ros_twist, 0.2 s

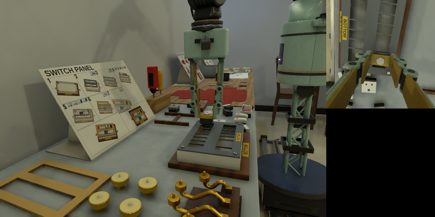R 415 842 112, 0 -1 -100, 100 1 0, 43. Base. Camera 284 1505 304, 38 -89 -26, -92 -38 -5

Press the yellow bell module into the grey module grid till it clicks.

twist: {linear: {x: 0.000, y: -0.001, z: -0.014}, angular: {x: 0.00, y: 0.00, z: 0.00}}
gripper: {position: 0.035}
cmd_vel: {linear: {x: 0.000, y: 0.000}, angular: {z: 0.00}}
